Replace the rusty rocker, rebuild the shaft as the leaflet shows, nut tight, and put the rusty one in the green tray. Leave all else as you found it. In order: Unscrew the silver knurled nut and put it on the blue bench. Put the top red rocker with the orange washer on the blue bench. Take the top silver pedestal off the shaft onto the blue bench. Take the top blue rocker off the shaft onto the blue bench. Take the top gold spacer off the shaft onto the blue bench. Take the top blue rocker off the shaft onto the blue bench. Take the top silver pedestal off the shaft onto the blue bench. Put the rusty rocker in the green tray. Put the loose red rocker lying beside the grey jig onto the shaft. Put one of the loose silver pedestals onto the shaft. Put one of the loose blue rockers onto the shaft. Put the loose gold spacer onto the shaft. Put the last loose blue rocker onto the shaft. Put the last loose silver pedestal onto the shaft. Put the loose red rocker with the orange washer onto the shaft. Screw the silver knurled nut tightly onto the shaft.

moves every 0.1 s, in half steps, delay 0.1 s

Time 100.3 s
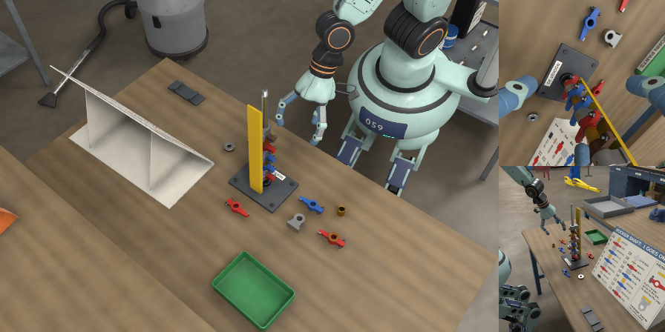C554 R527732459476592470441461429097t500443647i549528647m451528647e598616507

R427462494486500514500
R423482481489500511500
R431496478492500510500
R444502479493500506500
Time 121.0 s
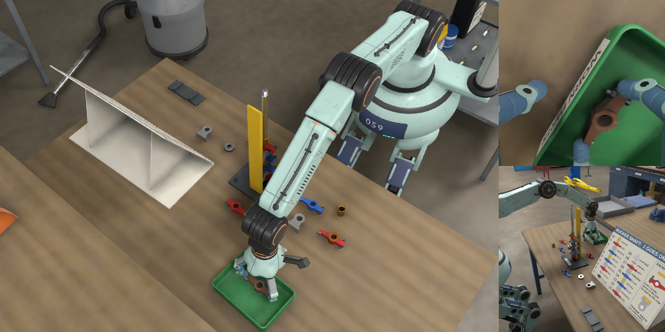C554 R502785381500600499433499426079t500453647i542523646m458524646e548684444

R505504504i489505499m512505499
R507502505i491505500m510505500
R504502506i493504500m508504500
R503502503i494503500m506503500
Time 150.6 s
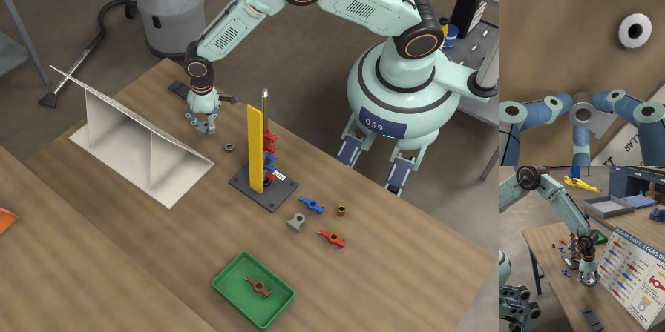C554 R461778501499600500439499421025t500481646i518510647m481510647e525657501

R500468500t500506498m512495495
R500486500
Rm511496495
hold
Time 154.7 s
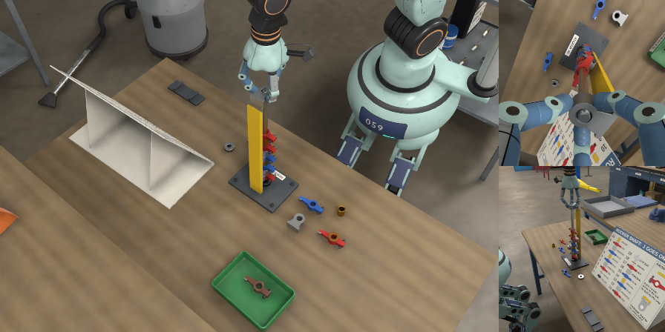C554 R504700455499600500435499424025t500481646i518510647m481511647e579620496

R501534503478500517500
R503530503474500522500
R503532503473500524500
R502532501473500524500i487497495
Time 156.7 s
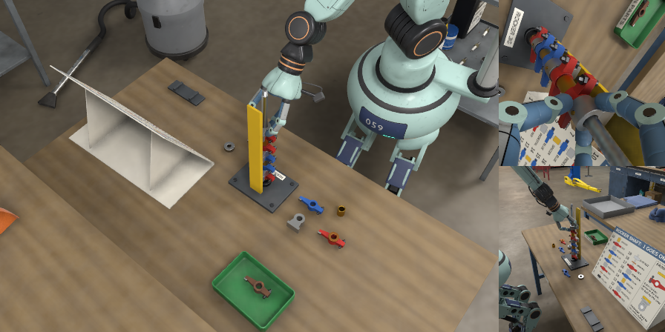C554 R505731455465583457445445437027t500481646i518513647m481513647e585618500

Rt500498500i502501500m498501500
R497500497500500500500t500496500i504502500m496502500
Rt500486500i511506499m489506500
Rt500471500i522512499m480511500
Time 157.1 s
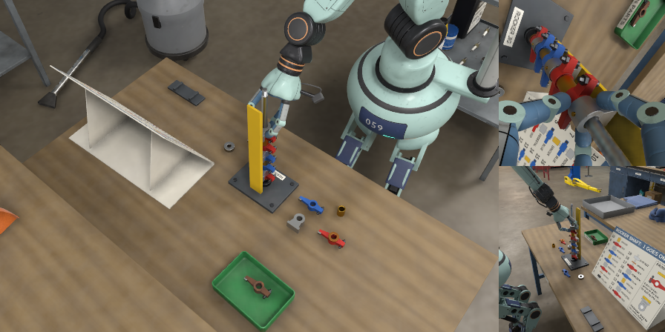C554 R504731455465583457446445437032t500478646i521514648m479514647e585618500

Rt500467500i527514499m474514499
R500498500t500477500i520510499m480510499
R504484502t500490500
R509464504501500498500i504502500
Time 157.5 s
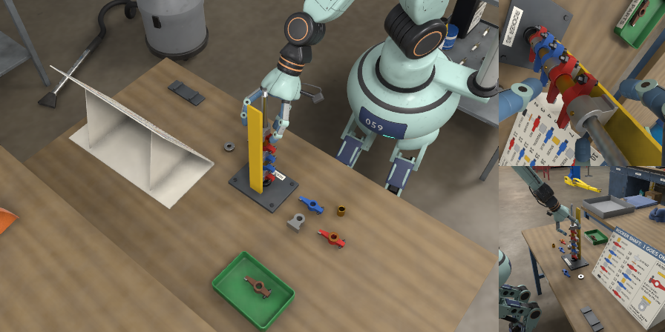C554 R504731454465583457446445437090t500445646i545527647m455527647e585618500

R535466514504500495500
R566484529509500493500
R584500532512500492500
R589512530513498488500
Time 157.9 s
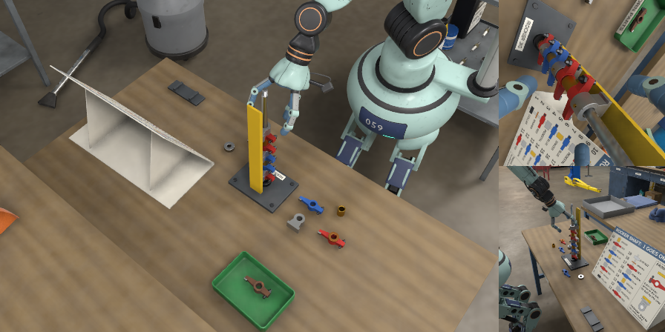C554 R512725458467586460444448435097t500443647i550529647m451528646e596616505

R582534512518498483500
R565556488520500482500
R546574467520500482500
R527580455518498482500
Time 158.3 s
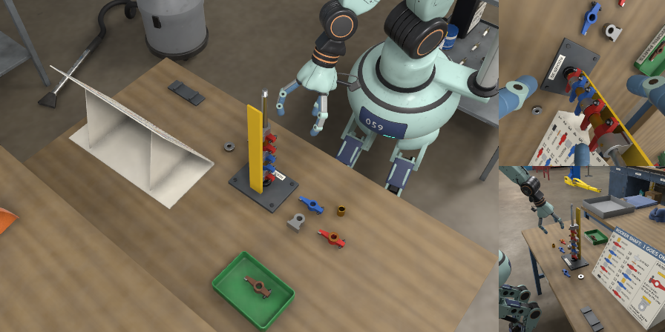C554 R529733461476593472440463429097t500443647i550529647m451528646e601616508

R519586447518498482500
R516586446518500483500
R516584446518500483500
R515582448518498483500
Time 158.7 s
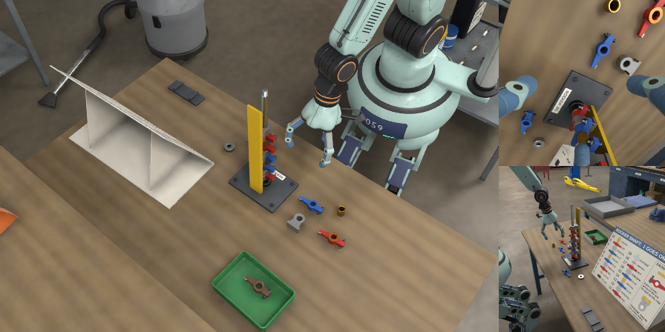C554 R535751451488598486437481425097t500443647i550529647m451528646e582620494

R515582454516498487500
R511582461513500490500
R509576473507500492500
R505566487
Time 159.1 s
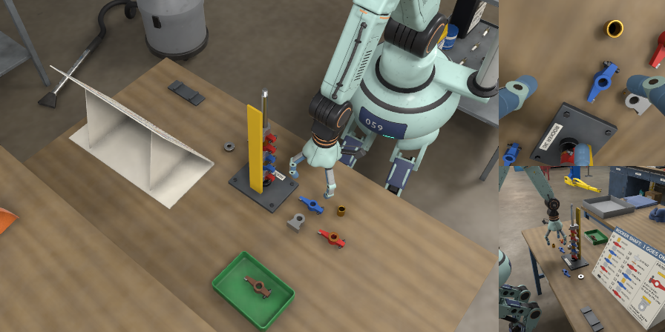C554 R538769441498600499436498423097t500443647i550529647m451528646e568632475

R502542496
R500514500
R499502502500500500500
hold
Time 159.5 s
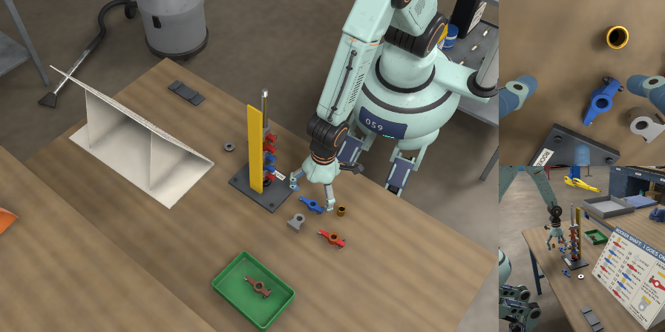C554 R538779440500600500436500423097t500443647i550529647m451528646e564638468

R500500500t500502500i498499500m502499500
R501510498500502500500t500504500i497498500m504497500
R499526497500504500500t500502500i499500500m501499500
R498534499498504499500t500502500i498499500m503498500
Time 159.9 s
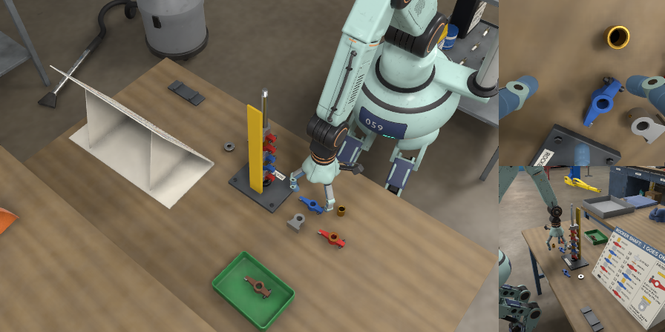C554 R538780440500600500436500423094t500445647i548528647m452528646e563639468

R500534500t500499500i499500500m499501500
R502522501
R500508500500500500500m499501500
hold
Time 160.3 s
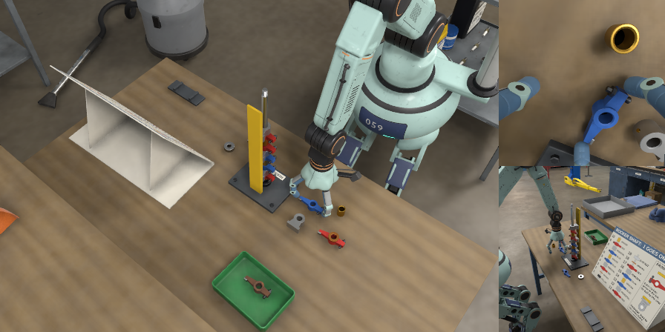C554 R538786439500600500434500424092t500445647i547528647m453527646e560643464

hold
Rt500502500i498499500m502499500
Rt500505500i496497500m505497500
hold
Rt500505500i496497500m505497500
Rt500501500i499499500m501499500
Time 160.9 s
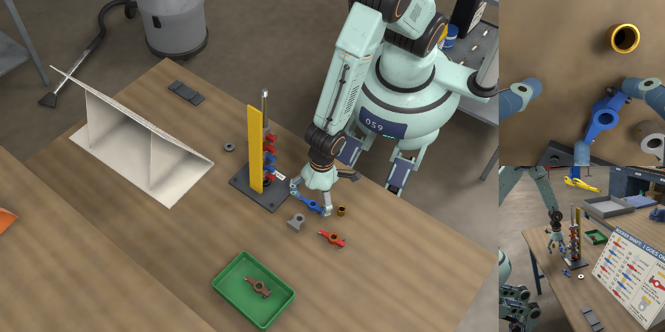C554 R538786439500600500434500424086t500449647i545526647m456525646e560643464

Rt500503500i494497500m506497500
Rt500506499i490495499m510494499
Rt500508499i488494498m512493498
hold
Rt500497501i497501500m502503500
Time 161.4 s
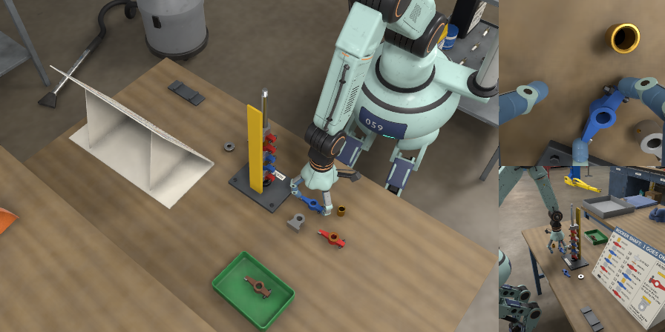C554 R538786439500600500434500424077t500456646i543523647m458521646e560644464

Ri497502500
Ri496503501
Ri495502500m504503500
hold
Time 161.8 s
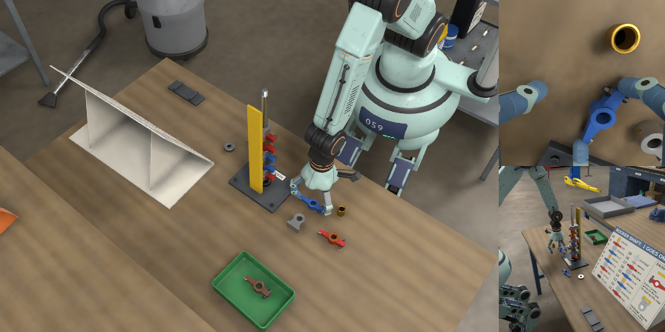C554 R538786439500600500434500424081t500453647i544524647m457524646e560644464

R500494500i494500500
R500486500m505500501
R500470500i493499499m506499500
R500452500
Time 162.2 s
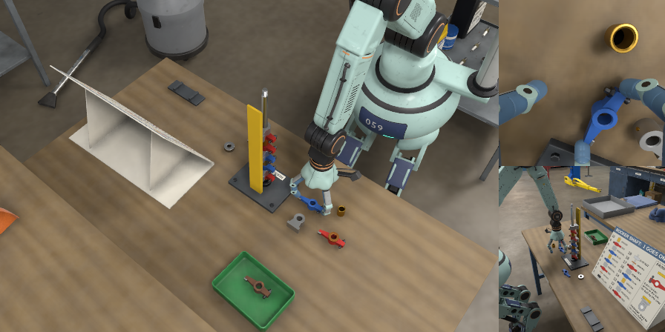C554 R538785439500600500434500424082t500453647i543525647m456526647e561643465

R500446500i493498499m507498500
R500450500i493498499m508497499
R499466497
R501486498i492498499m509497499
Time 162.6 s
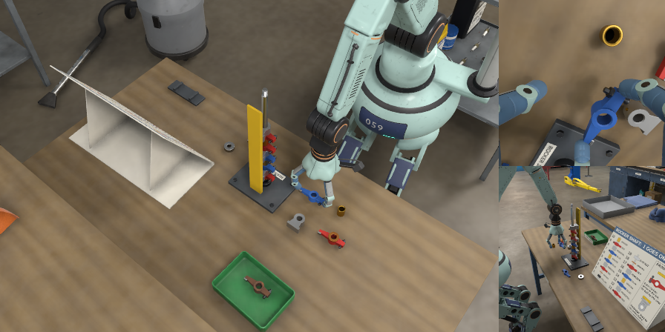C554 R538774440500600499434500424081t500453647i542525647m456525647e565636471

R500496500
Rm510498499
Ri491498499
Rm511497499
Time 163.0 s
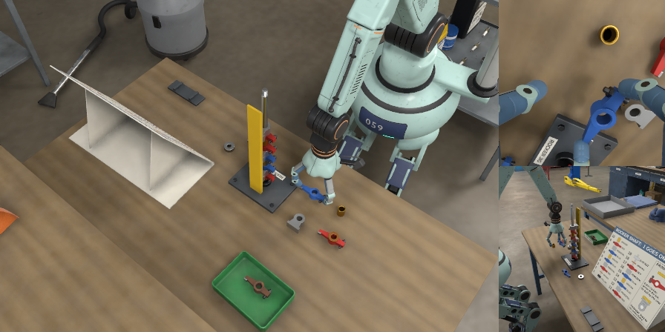C554 R538772440500600500434500425081t500453647i543524647m457524647e566635472

R498494499i490498499
R493466501m511497499
R490434504m512498499
R487408505i489498499
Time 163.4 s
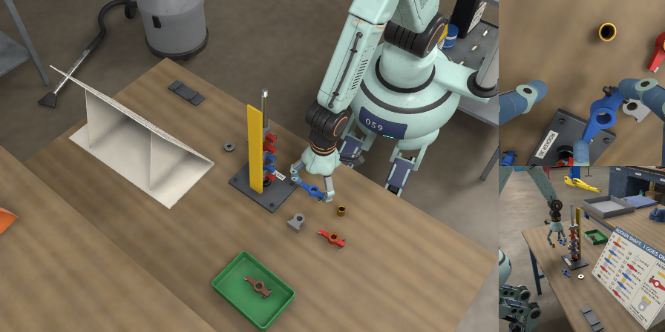C554 R537768440500600500434500424080t500453647i543524647m457524647e567633474

R484396507
R482392508i488498499m513498498
R482394508
R482394508503498499500
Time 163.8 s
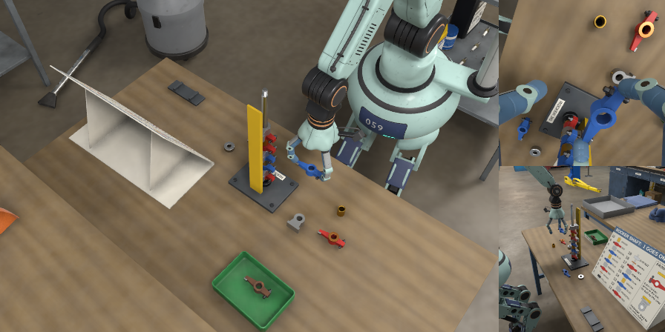C554 R534745441500600499434499424080t500453647i543524647m458523647e577624486

R482394506i487497499
R481394505500498500500m513498498
R480392507i486497498
R482392508m514498498
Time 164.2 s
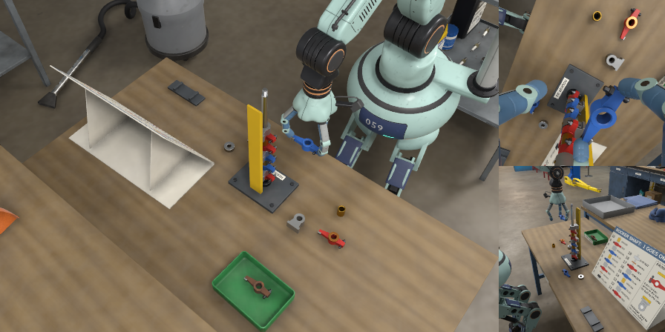C554 R530721443500600499435500424080t500453647i543524647m458523646e584619495

R482394506i485498498
R480396507
R473398513i484498498
R459418526m515499498
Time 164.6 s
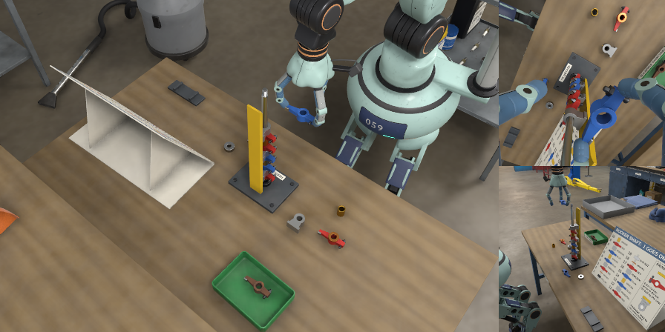C554 R526698445500600499435500424080t500453647i543523647m458523646e589617501

R443440539502498501500
R433472548i483498498
R431498552
R444516546i482498498
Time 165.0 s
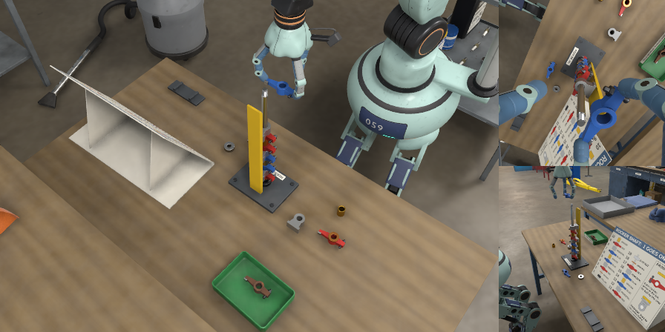C554 R514688453500600500436500423080t500453647i543524647m458523646e587618500

R460522535m516499498
R480514518i482497497
Ri482497497
R501500498500500500500i481497497m517498498
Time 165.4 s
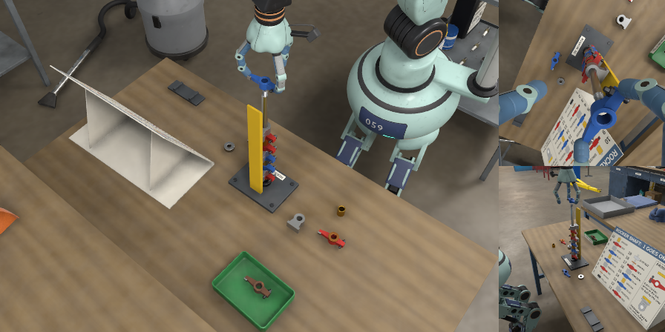C554 R506691460500600500436500423080t500453647i542524647m458524646e583619499

hold
hold
R500500500i481497497m518498498
R500508500500502500500
R500516500500504500500i480497497m519498498
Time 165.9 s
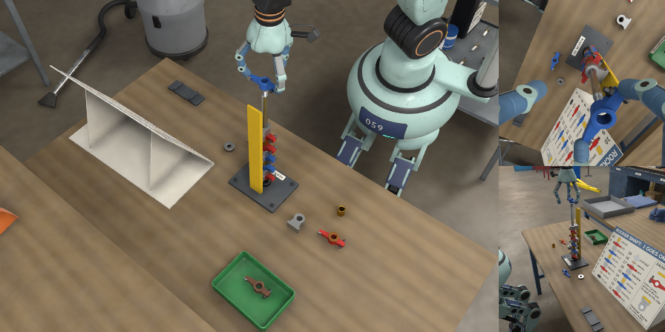C554 R506691459500600500436500423080t500453647i542524647m458524647e583619498

R500520500
R500522500m519498497
R500528500i480497497m520497497
R500534500499500502500
